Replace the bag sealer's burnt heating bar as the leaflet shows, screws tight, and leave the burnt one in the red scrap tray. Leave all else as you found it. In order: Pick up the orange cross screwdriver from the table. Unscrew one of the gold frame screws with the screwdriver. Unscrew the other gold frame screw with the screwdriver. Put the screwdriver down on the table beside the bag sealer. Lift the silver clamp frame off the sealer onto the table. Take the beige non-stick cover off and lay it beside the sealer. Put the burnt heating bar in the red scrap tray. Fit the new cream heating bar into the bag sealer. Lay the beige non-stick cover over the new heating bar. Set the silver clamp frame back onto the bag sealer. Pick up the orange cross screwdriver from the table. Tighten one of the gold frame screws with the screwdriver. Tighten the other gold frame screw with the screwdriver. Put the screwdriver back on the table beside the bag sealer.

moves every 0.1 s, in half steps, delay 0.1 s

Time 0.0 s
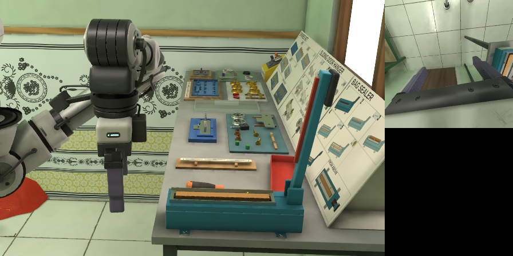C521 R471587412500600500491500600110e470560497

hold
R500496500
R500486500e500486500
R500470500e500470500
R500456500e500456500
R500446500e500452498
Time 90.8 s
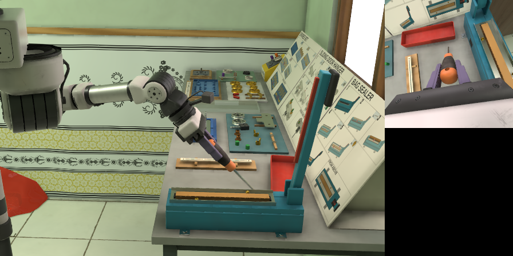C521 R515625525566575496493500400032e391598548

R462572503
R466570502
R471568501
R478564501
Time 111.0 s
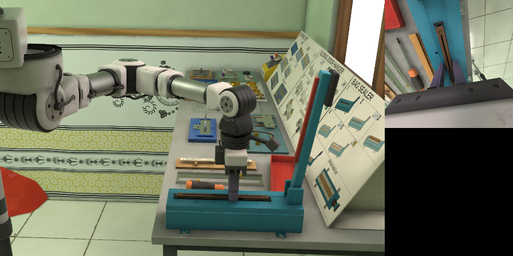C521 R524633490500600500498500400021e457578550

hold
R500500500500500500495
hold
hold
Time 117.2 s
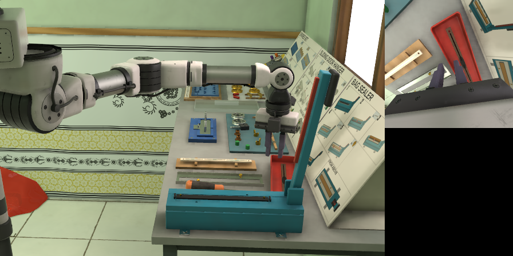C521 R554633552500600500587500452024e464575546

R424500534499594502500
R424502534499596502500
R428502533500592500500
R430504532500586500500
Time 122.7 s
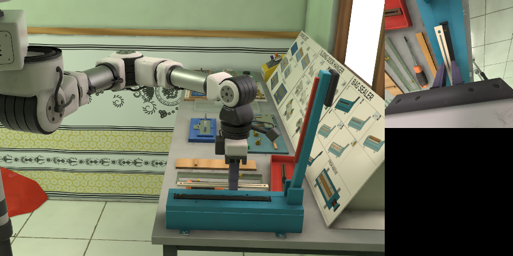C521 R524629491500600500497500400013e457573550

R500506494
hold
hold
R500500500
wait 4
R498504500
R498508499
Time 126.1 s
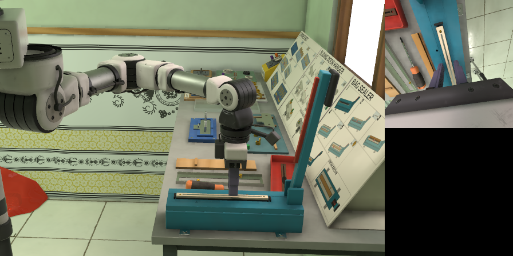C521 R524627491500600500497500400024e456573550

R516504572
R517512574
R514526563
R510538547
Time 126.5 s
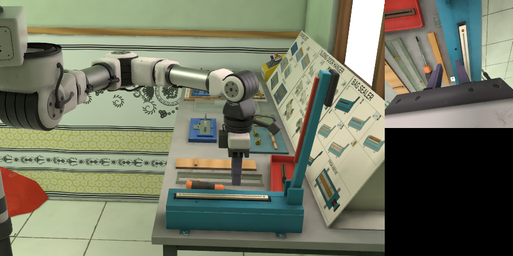C521 R527628505500600500497500400031e450574552

R505546528
R504548516
R502546508
R501538506
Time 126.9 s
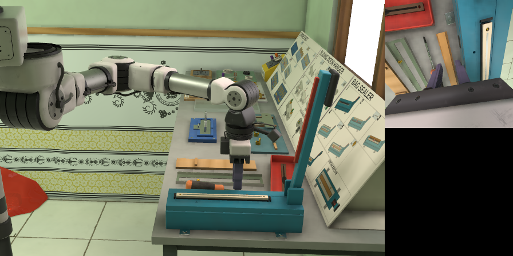C521 R528638510500600500497500400031e449578553

R500522502500500500500
hold
hold
hold
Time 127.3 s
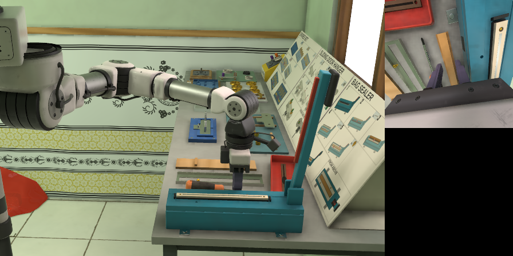C521 R529641510500600500497500400031e449579552

hold
R494510501
R488522503
R488528501
R492524500
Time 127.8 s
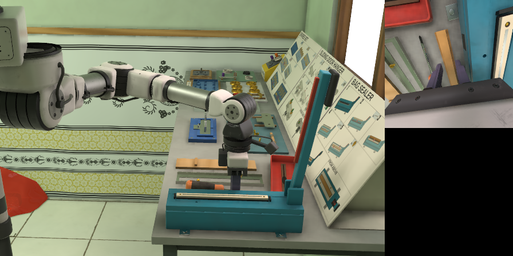C521 R527645511500600500497500400031e447581553

R496520499
R498516500
R500512500
R500508500500500500495
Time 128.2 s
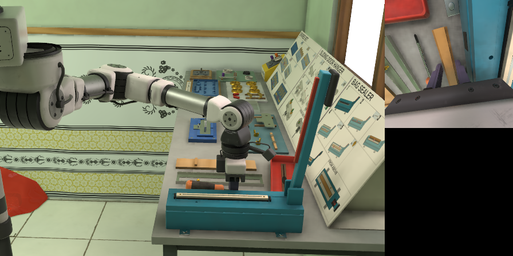C521 R526648511500600500497500400031e447583553

hold
hold
R500500500500500500495
hold
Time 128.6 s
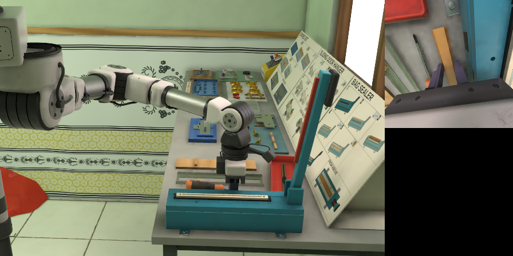C521 R526649511500600500497500400021e447583553

R500500500500500500495
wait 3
R500500500500500500495
hold
hold
R500494500
R500488500
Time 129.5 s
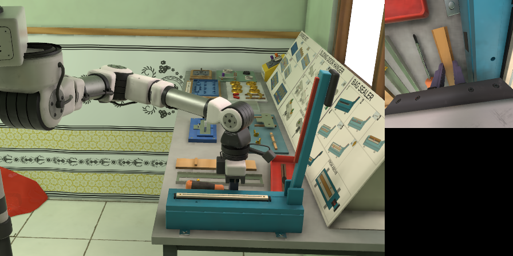C521 R526649511500600500497500400020e447583553

R500478500
R500470500e500492502
R500458500e500490502
R500448500e502482501
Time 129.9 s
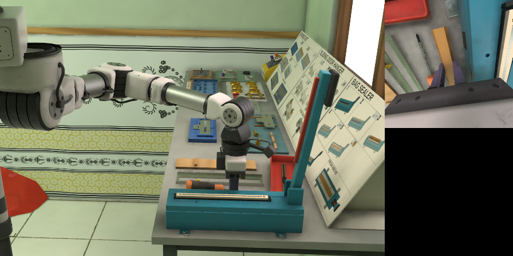C521 R526644511500600500497500400020e447581553

R501436496e506468500
R499432486
R497438464
R498452443
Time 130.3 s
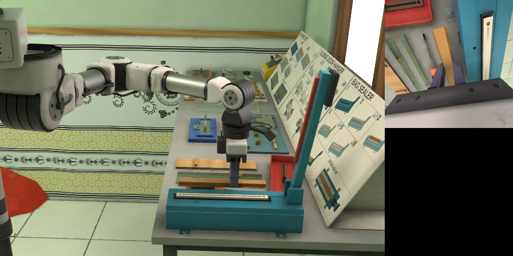C521 R526631509500600500497500400020e448574553

R497476424
R497498422
R498514435
R499520455
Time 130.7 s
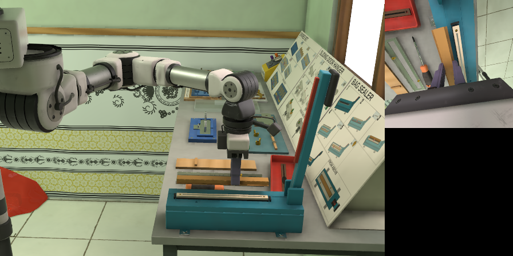C521 R526627494500600500497500400020e456573550

R499516478
R498506492
hold
hold
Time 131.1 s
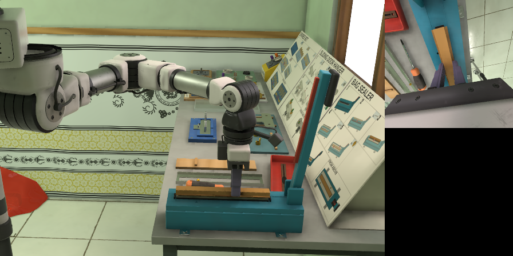C521 R526630490500600500497500400020e458574549

hold
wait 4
R500504500
R500508500
R502512500
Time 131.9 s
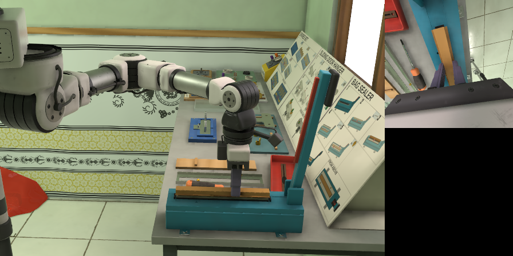C521 R525630490500600500497500400020e458574549

R502512500
R500512500
R500512500
R498512500
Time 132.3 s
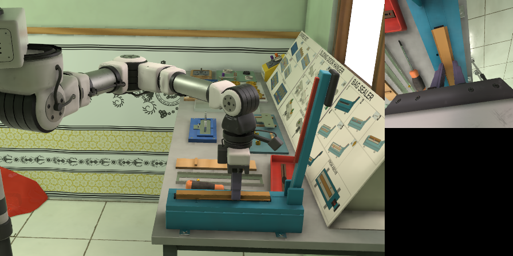C521 R526632490501600500497500400020e458575549

R498510500
R498512500
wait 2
R500508500
R500506498
R500504498
R499504496
hold
R501504498
R502504500
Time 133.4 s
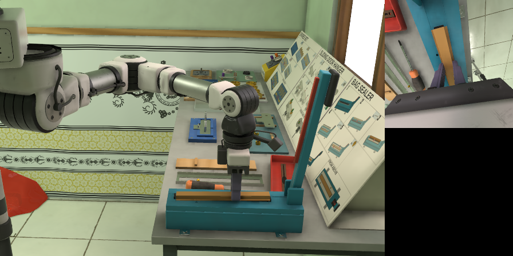C521 R526632490500600500497500400020e458575549

R500504502
R501504504
R499504504
hold
hold
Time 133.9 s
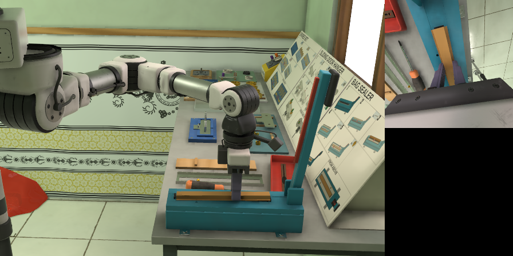C521 R526632490500600500497500400020e458575549

R497504503
hold
R496504501
hold
R501502498
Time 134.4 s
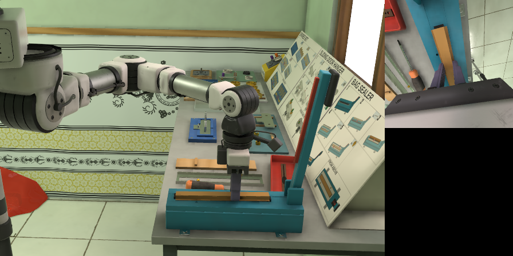C521 R525633490500600500497500400020e458575549

hold
hold
R502500501
R500504502
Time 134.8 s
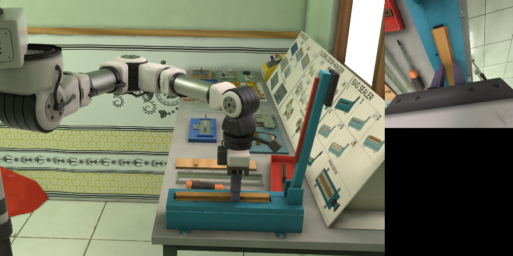C521 R526633490500600500497500400020e458575549

R500508502
hold
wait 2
R500502500500500500511
hold
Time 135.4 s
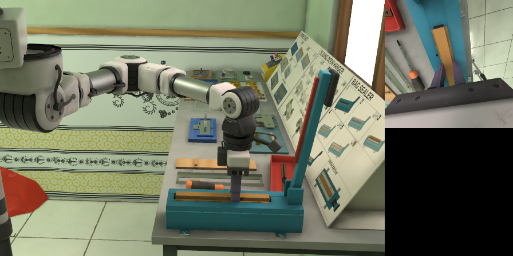C521 R526633490500600500497500400020e458576549

R500500500
hold
hold
hold
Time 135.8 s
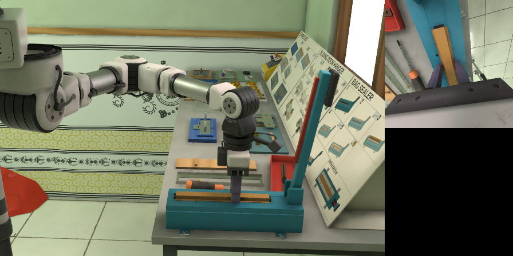C521 R526633490500600500497500400031e458576549

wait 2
R500492500
R500482500
R502472500
R501470504500500500509
R501478529
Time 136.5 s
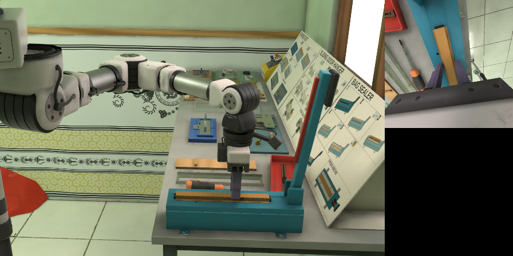C521 R526629490500600500497500400031e458573549

R502490555500500500519e467504515
R503496584
R502498598500500500517
R503496611
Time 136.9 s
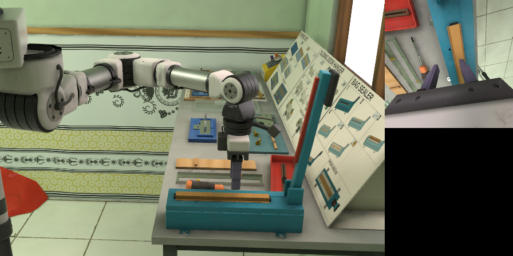C521 R526627502500600500497500400056e450573553

R503496617500500500510
R503498619
R504502613
R504510596502500500500
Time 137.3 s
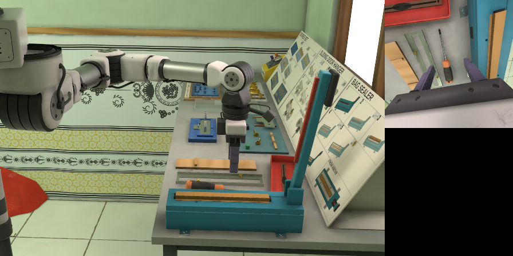C521 R526627526500600499497499400070e440572555

R503520576
R501534553
R501544535
R501548520
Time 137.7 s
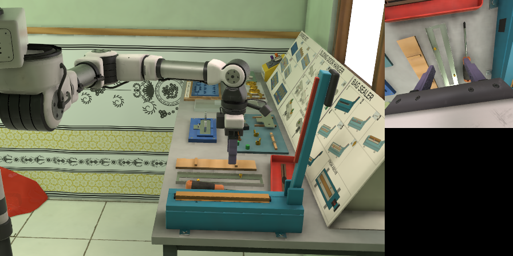C521 R526631540500600500497500400070e438575556

R501546512e498530499
R500540506
R499534504
hold
